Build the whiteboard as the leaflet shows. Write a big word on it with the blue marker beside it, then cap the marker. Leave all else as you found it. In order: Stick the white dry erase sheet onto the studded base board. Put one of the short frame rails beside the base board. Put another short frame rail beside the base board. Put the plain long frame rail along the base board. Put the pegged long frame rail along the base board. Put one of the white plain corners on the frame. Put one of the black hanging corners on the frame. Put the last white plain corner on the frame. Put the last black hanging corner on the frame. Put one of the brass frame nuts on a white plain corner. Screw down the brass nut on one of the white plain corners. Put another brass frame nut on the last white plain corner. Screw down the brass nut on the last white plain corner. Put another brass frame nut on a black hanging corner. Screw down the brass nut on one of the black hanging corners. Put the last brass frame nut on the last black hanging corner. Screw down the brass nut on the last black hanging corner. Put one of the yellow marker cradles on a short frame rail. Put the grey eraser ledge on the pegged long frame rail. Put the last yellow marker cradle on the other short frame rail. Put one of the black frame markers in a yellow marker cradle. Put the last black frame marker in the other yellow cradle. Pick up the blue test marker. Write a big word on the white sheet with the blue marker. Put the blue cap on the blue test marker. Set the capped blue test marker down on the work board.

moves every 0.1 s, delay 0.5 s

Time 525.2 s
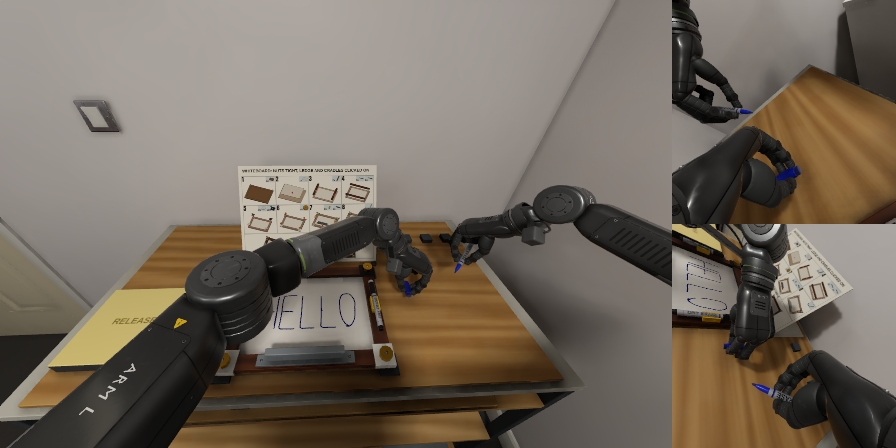C536 R579597350500600500428500569006t515536624i523557626m507557625r490543556l478542551e627555264 L546616341500600500400500499009t515468624i524445626m507443625r490457556l478458551e463562295 E492530

R464493491506487511500 L460479479507503484500e430507493
R464493491506487511500t502521491i498488495 L457489479506503483500e433520486
R463493491507487512500 L456497479507503482500e436530479
R464495491507487512500 L456501479507503482500e440537472
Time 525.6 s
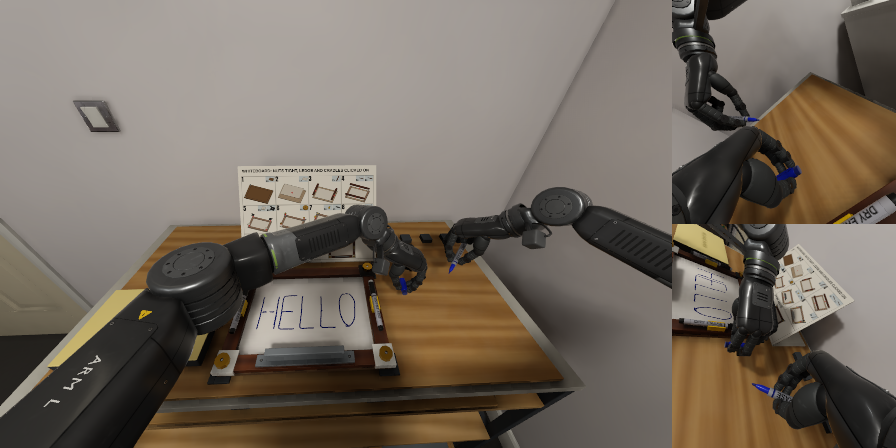C536 R571596348491600504422491562006t515536624i523557626m507557625r490543556l478542551e627555263 L539608338511599505401511501009t515468624i524445626m507443625r490457556l478458551e443560298 E492530

R464494491506487512500 L456500478508503482500e447540466
R464493491506487512500 L457498479508504482500e454542460
R464494491506487512500 L457496479507504482500
R464494492506487511500 L458492480507503483500
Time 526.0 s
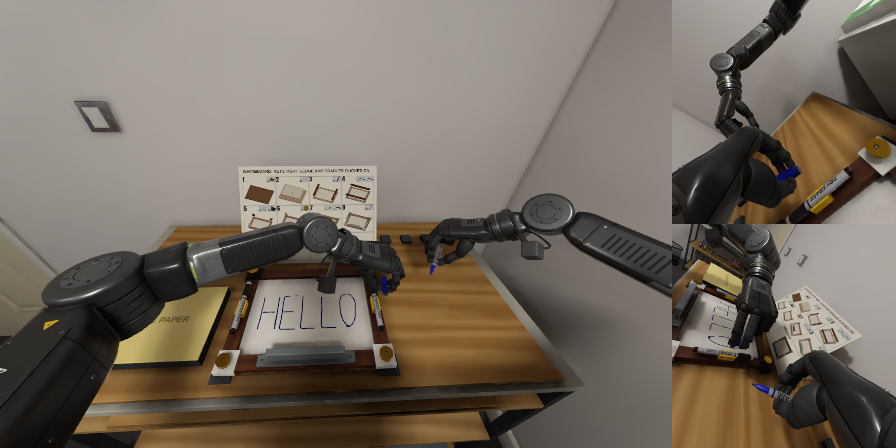C536 R558594346477597509416475548006t515536624i524557625m507557625r490543556l478542551e627556264 L525602331532594513405531506009t515468624i524444626m507443625r490457556l478458551e421563295 E492530

R464495492506487512500 L459490481507503483500
R464494492507487512500 L461489482507503484500
R463494492507487512500 L462489482507503484500e484526459
R463494492506487511500 L463489483507503485500e487521461
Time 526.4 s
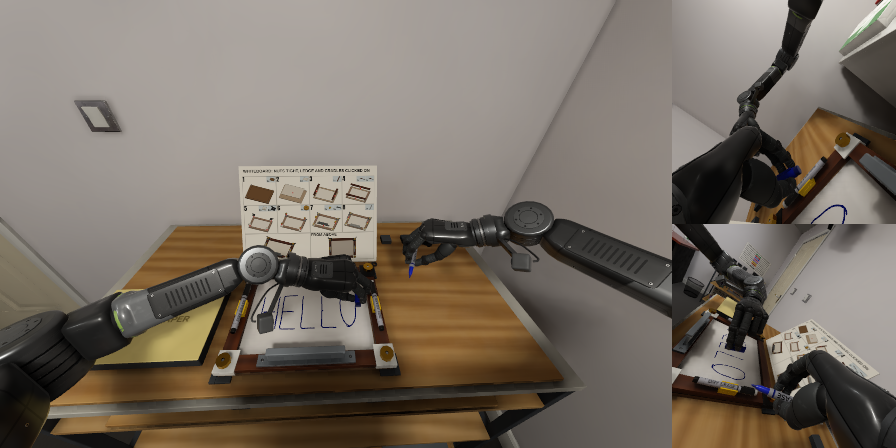C536 R541591342457589512415455526006t514536624i524557625m507557625r490543556l478542551e625560269 L506601322558578523418555516009t515468624i524444626m507443625r490457556l478458551e394583277 E492530

R463495492506487511500e480529519 L465490484506503485500e491519464
R464495493506487511500e476536519 L468491485506503486500e497519468
R464495492506487512500e471539518 L473492487505503487500e503522472
R464494493507487512500e467537518 L484494493504502490500e509520483
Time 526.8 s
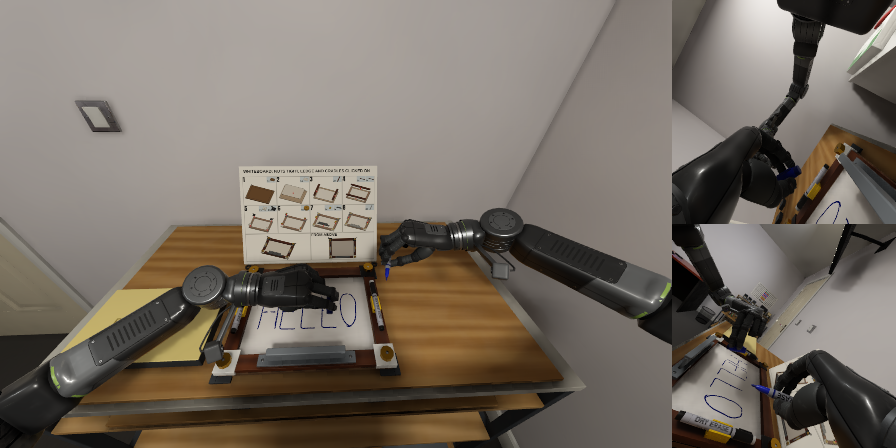C536 R527589340442581511419441508006t514536624i524557625m507557625r490543556l478542551e622564274 L492596316573563527432569524009t515468624i524444626m507443625r490457556l478458551e386594262 E492530

R463495492506487512500e462538517 L494498498502501494500e511516493
R463495493506487512500e458536516 L503501503501501497500e512512502
R464495493506488511500e456530515 L508502506e512510506
R465495493506488511500e455526514 L510501506t503482495i497510496m499508496e510507508
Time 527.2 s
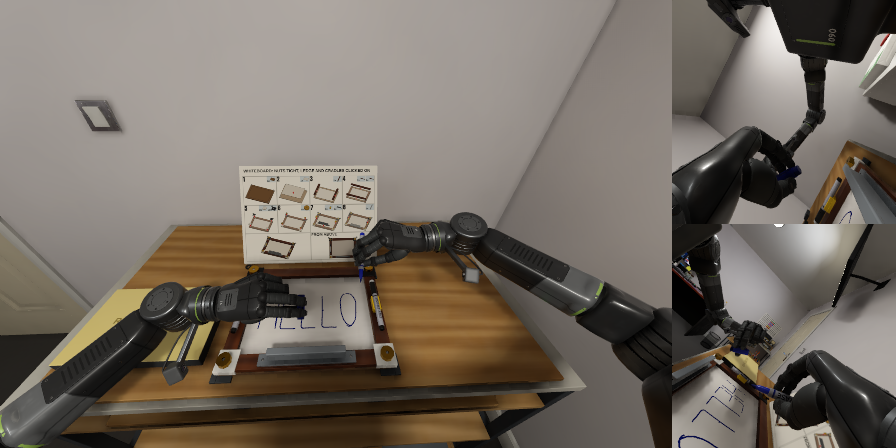C536 R511587337428570505430429488006t514536624i524557625m507557625r490543556l478542551e614575282 L479591309585544529447578533009t515468624i524444626m507443625r490457556l478458551e382602247 E492530

R468495493506489510500t504522492i498489496m499490495e457520512 L509501506
R476496494504492507500 L509501505
R484496496503495504500 L509501505
R493497498502497503500 L507501503
